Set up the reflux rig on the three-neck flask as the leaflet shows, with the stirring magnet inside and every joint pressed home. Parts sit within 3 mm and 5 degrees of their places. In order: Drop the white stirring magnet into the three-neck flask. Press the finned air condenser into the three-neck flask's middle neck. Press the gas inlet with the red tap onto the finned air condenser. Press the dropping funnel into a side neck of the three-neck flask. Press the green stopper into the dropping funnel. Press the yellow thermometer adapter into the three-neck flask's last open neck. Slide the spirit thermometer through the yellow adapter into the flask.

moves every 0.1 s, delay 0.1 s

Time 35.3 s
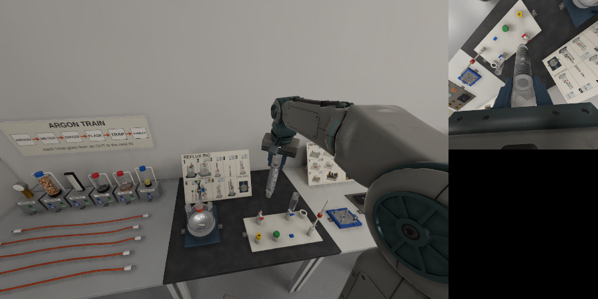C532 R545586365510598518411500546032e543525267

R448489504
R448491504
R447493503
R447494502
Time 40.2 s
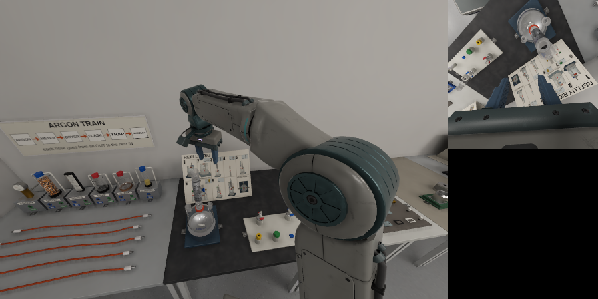C532 R486581366508598519409500540049e531530283

R544529504501491499500
R542532504501491500485
R540535504501491500500
R538537504501491500500
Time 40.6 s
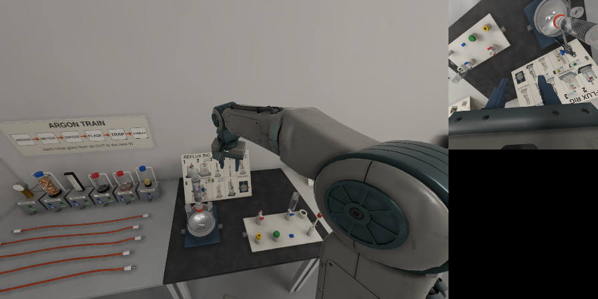C532 R508595368506598521403500526034e539527275

R536538504501491500500
R535540504501491500500
R533541503501491500500
R531542503501491500500
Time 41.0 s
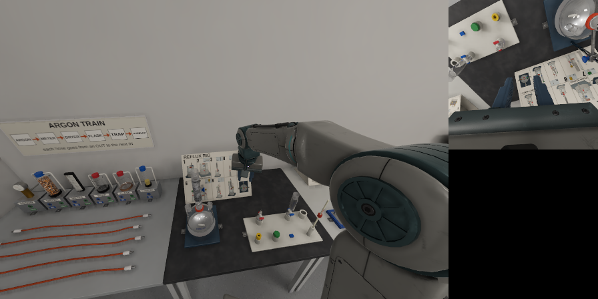C532 R522610369503597523401500514034e541527275

R529543503501491500500
R528545503501491500500
R527546503502491500500
R524547502502492500500
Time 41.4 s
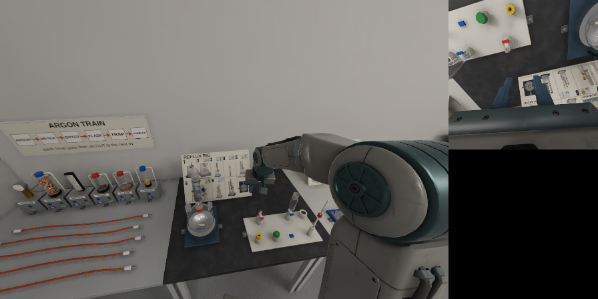C532 R535629371500597524400500500034e545528282

R521548502501492500500
R516548501500494500500
R510546501500496500500
R505543500
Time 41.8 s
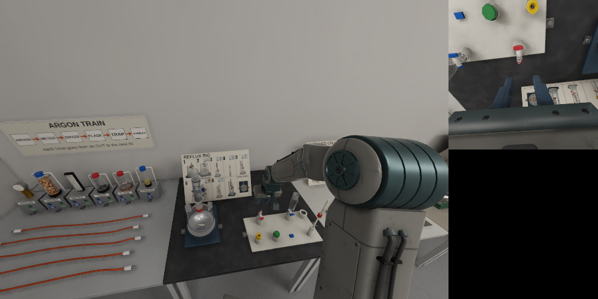C532 R544650372497597525401500488034e551534293

R502539499
R500534499
R500527500
R500518500
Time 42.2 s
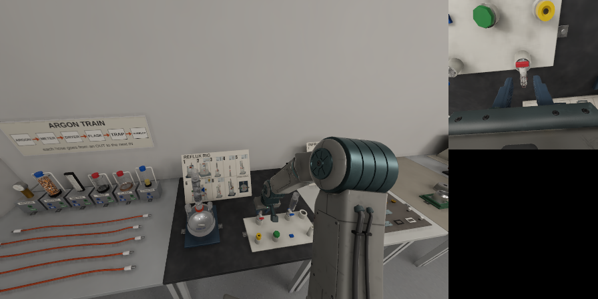C532 R545669372496597525401500486034e552542307

hold
R500501499
hold
hold
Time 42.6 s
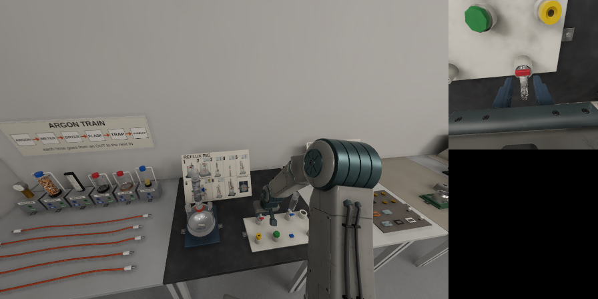C532 R545672372496597526401500486034e552543309

R500501501
R499502501500500499466
R499502500
R499501500500500500500
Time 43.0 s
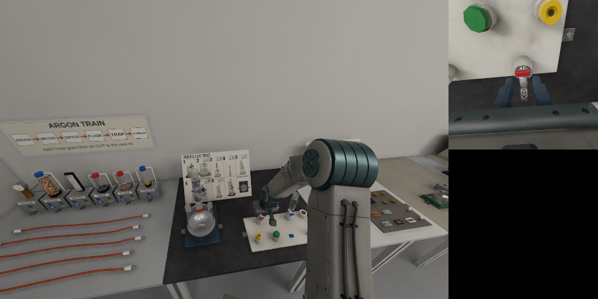C532 R545673372497597526401500486016e551543309

hold
R501498500
R500488500
R500475500
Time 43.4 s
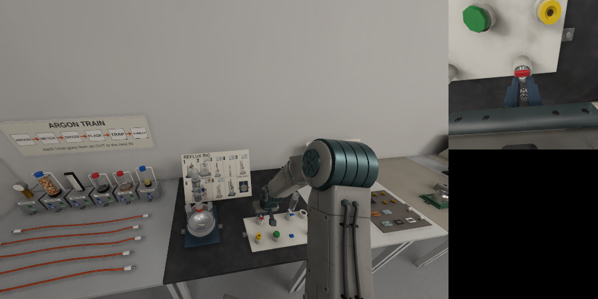C532 R545672372497597525401500487012e552543309

R499463500e505483475
R498456501e504482470
R494452501e497482468
R488451500
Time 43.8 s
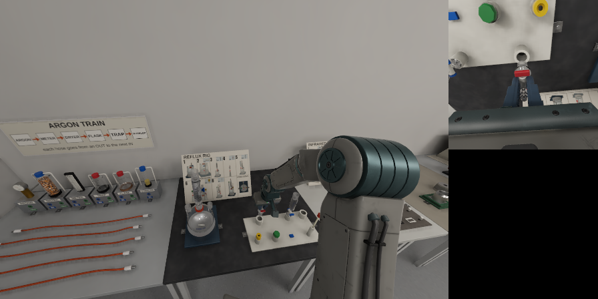C532 R544656372497597526401500487012e552537299

R483451501
R480451501
R477452500
R476453500
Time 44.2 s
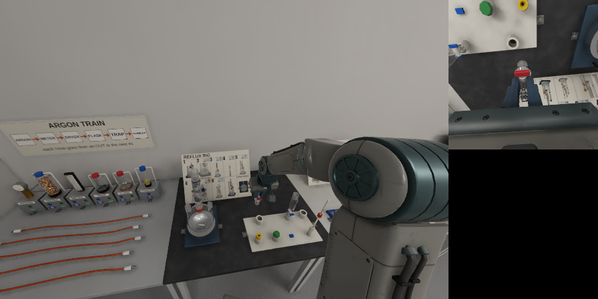C532 R535631372497597526401500487012e547529283

R476454500
R474454500
R473455499
R473455499
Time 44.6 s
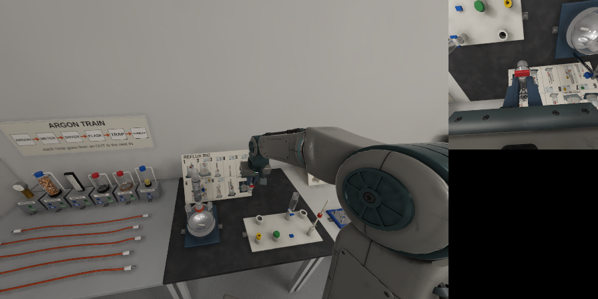C532 R525613372497597526401500487012e544527277

R472456499
R471456499
R470457498
R469458497
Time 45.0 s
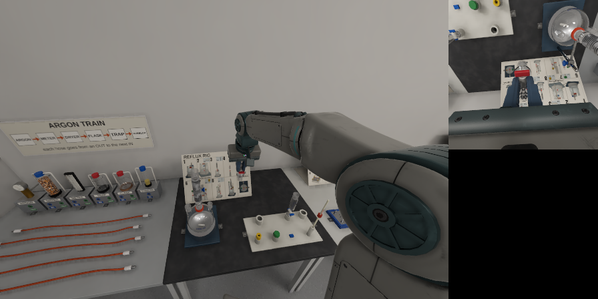C532 R513594371497597526401500487012e541526274

R467459496
R465461496
R462464495
R460467494
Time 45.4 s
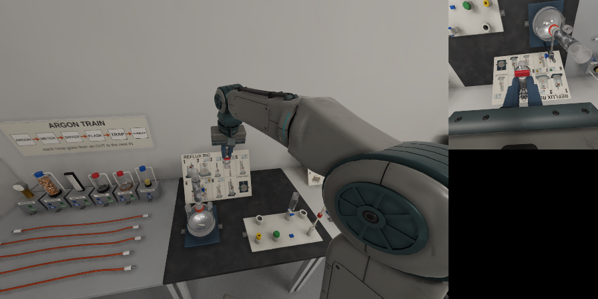C532 R496574369497597526401500487012e538527276

R457473492
R454482491
R454497492
R459510493500499500500
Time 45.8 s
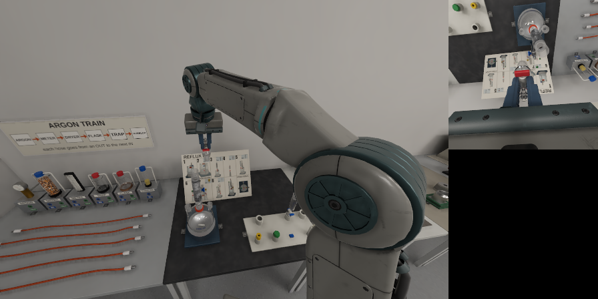C532 R477567365497597526401500487012e531530283

R473517495
R487517497
R496511498
R499504500
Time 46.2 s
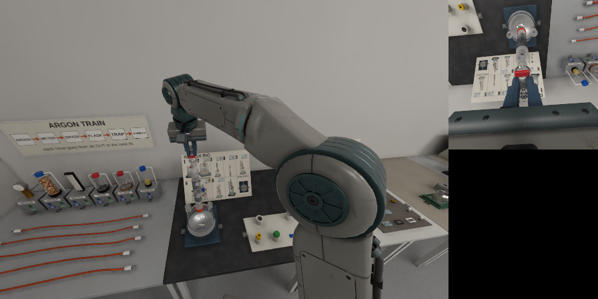C532 R469573364497597526401500486012e529531285

hold
hold
R502505499
R502510499499500501500
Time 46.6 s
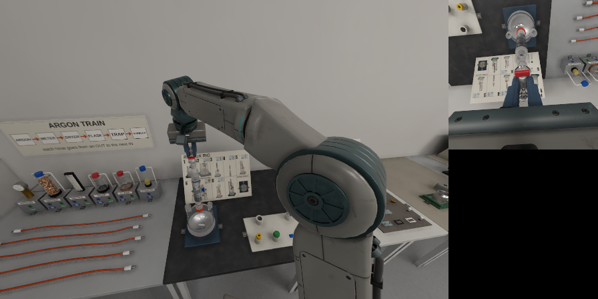C532 R469574364496597526401500486012e529531285

R501512499
R501513500
R500513500
R501513499
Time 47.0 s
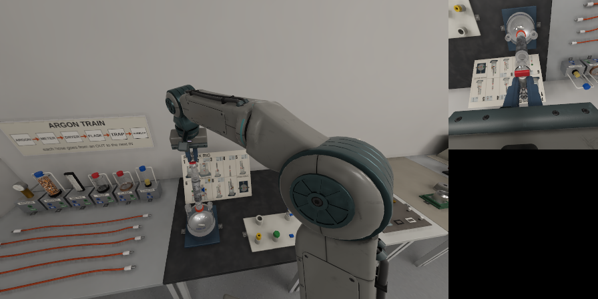C532 R469579364496597525401499486012e530530284

R501513499
R500513500
R500513501
R500514501
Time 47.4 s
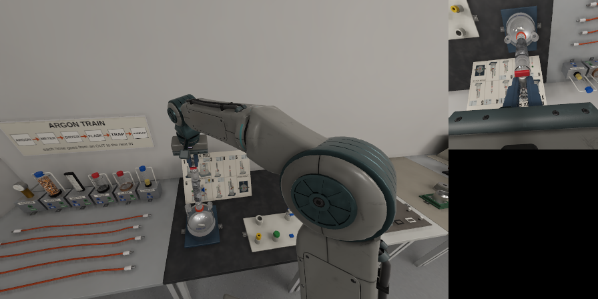C532 R469585364496597525401499486012e530530284

R500516502
R500517502
R500510502
R500502501
R500500501
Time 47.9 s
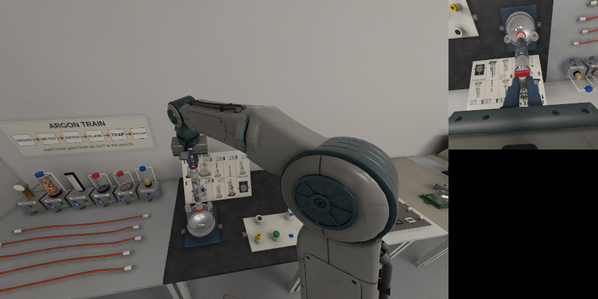C532 R469585364495596526401499486012e530530284

hold
hold
R500500500498500500517
hold
hold
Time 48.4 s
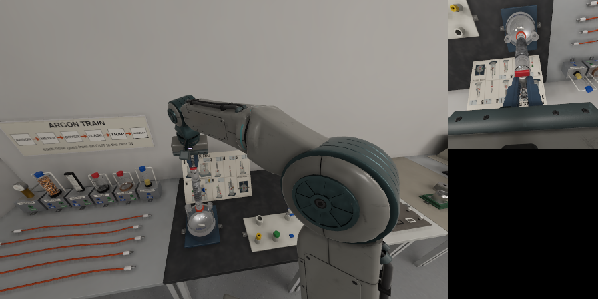C532 R469585364495597526401499486014e530530284

hold
R501497500
R501486500
R500474500
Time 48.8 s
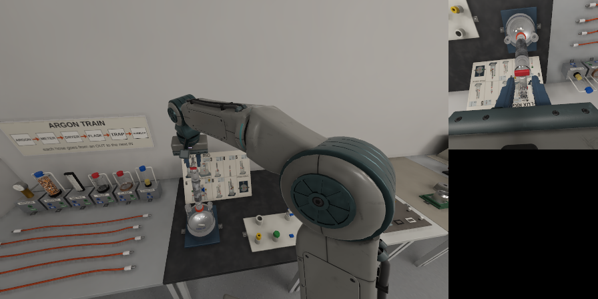C532 R469584364495597524401499486029e530530284

R501464500
R505461502500501500500
R518463504500503500500
R533470506500506499500
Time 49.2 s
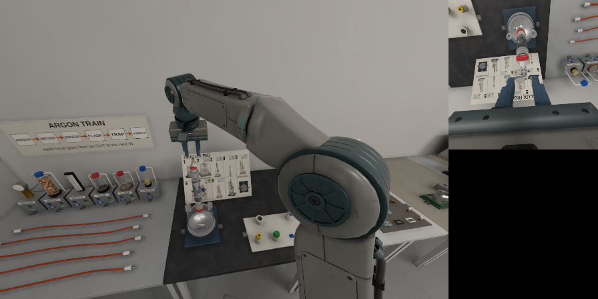C532 R470570364495597524401499487029e529531285

R546482507500510500500
R552495508500513500500
R555507508500515500500
R554514508500515500500
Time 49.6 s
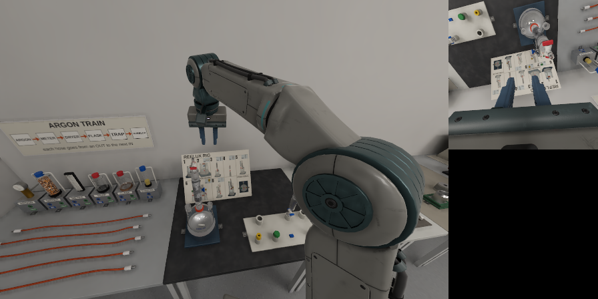C532 R488562367499597525400499501029e534529281

R553519508500515499500
R551522507500515499500
R550524507500515499500
R549525506501515499521
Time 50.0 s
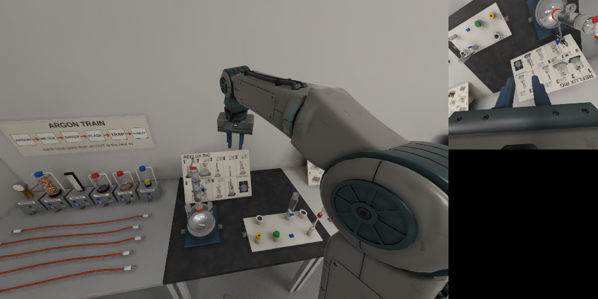C532 R514571370506597524403499526029e540526274

R549528506501515499500
R548529505500514499500
R547529506500514499500
R546530505500515500500
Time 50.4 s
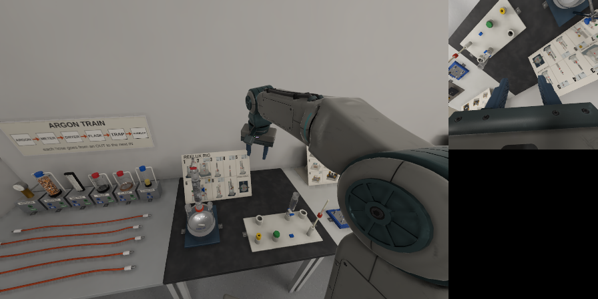C532 R533581373511597523410500544050e542526273

R546531505500515500500
R546532505500515499500
R545532505500515499500
R544533504501514500500
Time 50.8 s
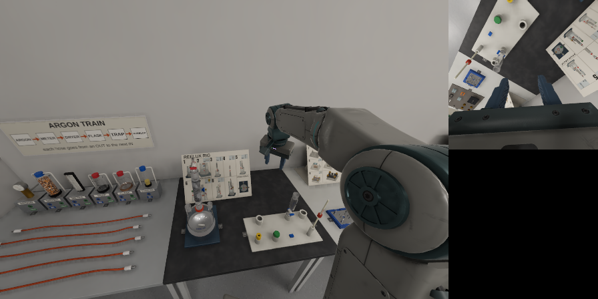C532 R553595375516597520422500563050e545527277

R544534503501514500500
R543535503500515500500
R540537503500514500500e514508521
R538539503500512499500e515509521
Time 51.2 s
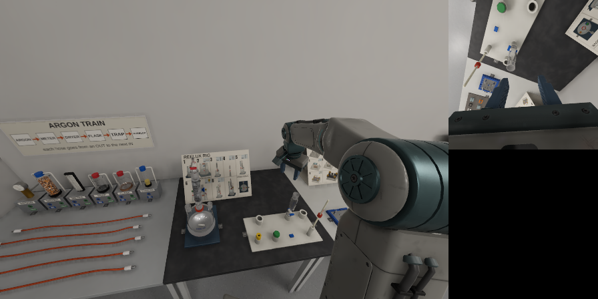C532 R574612377520597515441500580050e551530286

R532543502500509499500
R524546501500505500500
R513545500
R505540499
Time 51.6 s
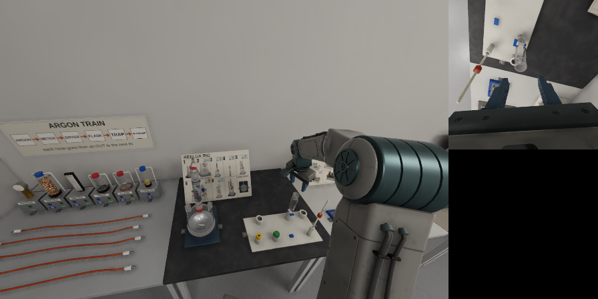C532 R586629378522597513450500586050e555534293

R500532500
R500525500
R500513500
hold
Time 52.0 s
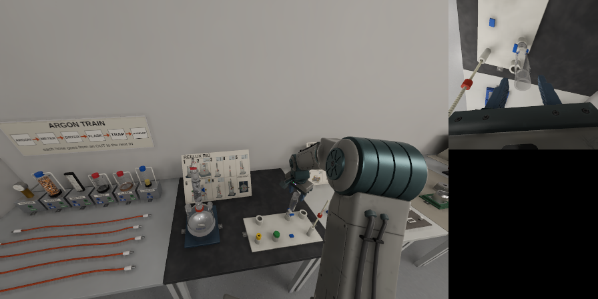C532 R587644378522597513450500586050e557538300

R499500500
R500500500
hold
R500500500
R499500500500500500460
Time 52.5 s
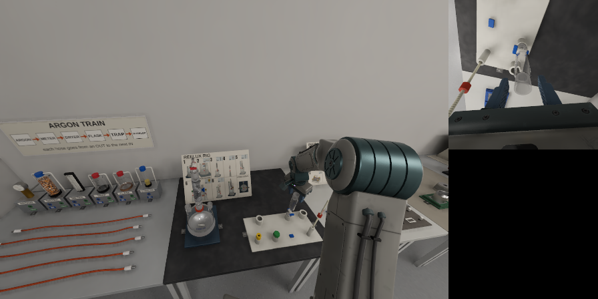C532 R587645378522597513450500586050e557538301

R499501500500499500460
R500500499500500500460
R500500499500500500473
R500498500
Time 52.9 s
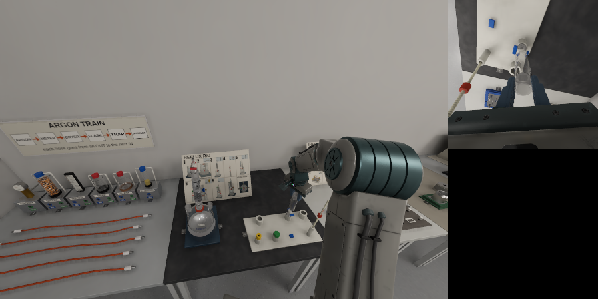C532 R587645378522597513449500586027e557538300

R500487500
R500473500
R499462500
R496456500
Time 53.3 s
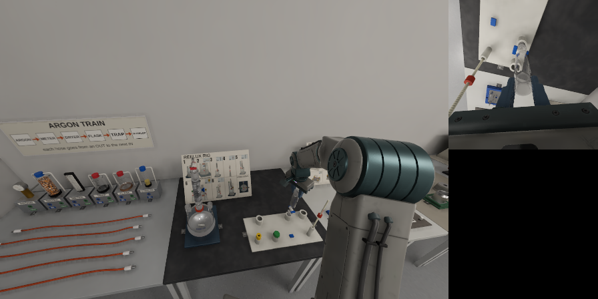C532 R587635378522597513449500586027e556535296

R487453499
R478453497
R469457493
R464462491
